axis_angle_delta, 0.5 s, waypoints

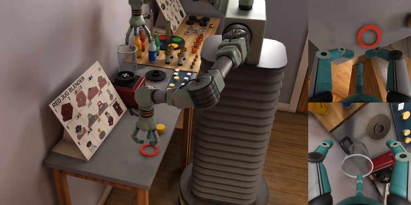R 605 -258 230, 0 0 -100, -42 91 0, 138, tips 0 -77 147, 67 39 147, -67 39 147. L 362 463 86, 0 -1 -100, 0 -100 1, 30, tips 0 23 133, 20 -12 133, -20 -12 133. Base. Camera 57 1598 1084, 20 -81 -56, -97 -23 0

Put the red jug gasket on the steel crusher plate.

right position: 0.0 0.0 0.0; rotation: 0.97 -0.25 0.07 0.1; gripper: 13.8; thumb: 0.0 0.0 0.0; index: 0.0 0.0 0.0; middle: 0.0 0.0 0.0
left position: 0.3 -0.2 -8.7; rotation: 0.78 -0.62 0.02 0.8; gripper: 3.1; index: 0.1 0.0 0.0; middle: 0.0 -0.1 0.0
base: 0.0 0.0 0.0
